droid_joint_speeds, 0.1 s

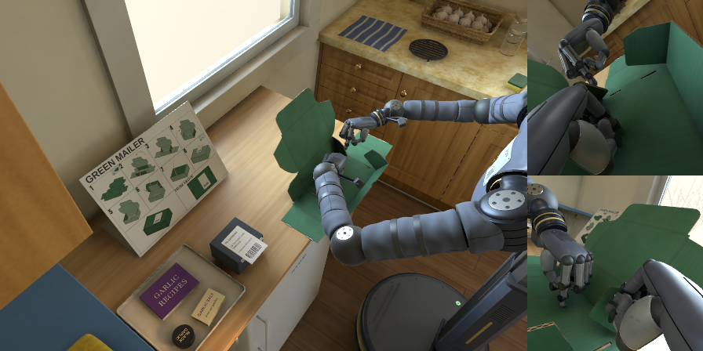R joints 26 40 -41 88 113 -32 -48, 555 -106 950, 11 65 -75, 68 50 54, 0, tips 21 44 80, 18 47 124, 6 43 75, -10 40 66, -22 39 60. L joints 59 30 -86 82 106 -31 -52, 529 -11 905, 6 -28 -96, -19 94 -29, 0, tips 21 -44 80, 17 -48 125, 6 -44 74, -10 -40 66, -23 -39 60. Torso joints 796. Base. Camera 210 882 1957, 38 -53 -76, -81 -58 0

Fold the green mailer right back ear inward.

[0.18, -0.23, -0.23, -0.20, -0.35, 0.16, 0.09, 1.00, 0.000, 0.000, 0.000, 0.000, 0.000, 0.000, 0.000, 0.000, 0.000, 0.000, 0.000, 0.000, 0.000, 0.000, 0.000, 0.00, 0.00, 0.01, -0.01, 0.01, -0.01, -0.01, 1.00, 0.000, 0.000, 0.000, 0.000, 0.000, 0.000, 0.000, 0.000, 0.000, 0.000, 0.000, 0.000, 0.000, 0.000, 0.000, 0.000, 0.000, 0.000, 0.00]
